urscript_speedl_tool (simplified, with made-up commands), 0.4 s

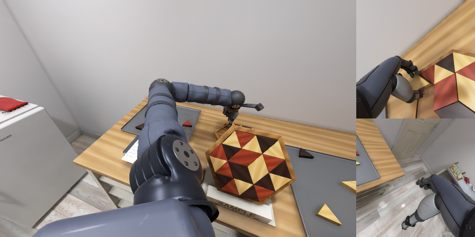R 577 184 -202, 0 100 0, 98 0 18, 96, tips 15 -12 123, 21 106 124, 4 106 125, -13 107 122, -28 104 102. L 295 469 587, 0 100 0, -38 0 -92, 36, tips 15 -20 124, 24 -71 126, 6 -72 125, -10 -41 62, -22 -40 56. Base. Head 80 37. Camera 525, 0 61 80, 100 0 0

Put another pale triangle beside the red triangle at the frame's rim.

right: speedl(in_tool([0.000, 0.000, 0.000, 0.00, 0.00, 0.00]), a=5)
right: rq_move(0)
right: set_thumb([0.000, 0.000, 0.000])
right: set_index([0.000, 0.000, 0.000])
right: set_middle([0.000, 0.000, 0.000])
right: set_ring([0.000, 0.000, 0.000])
right: set_little([0.000, 0.000, 0.000])
left: speedl(in_tool([0.000, -0.004, 0.028, 0.00, 0.00, 0.00]), a=5)
left: rq_move(199)
left: set_thumb([-0.002, 0.006, 0.001])
left: set_index([-0.001, 0.003, -0.001])
left: set_middle([0.000, 0.002, 0.000])
left: set_ring([0.000, -0.003, -0.007])
left: set_little([0.000, -0.002, -0.007])
set_base([0.000, 0.000, 0.000])
set_head([0.00, 0.00])
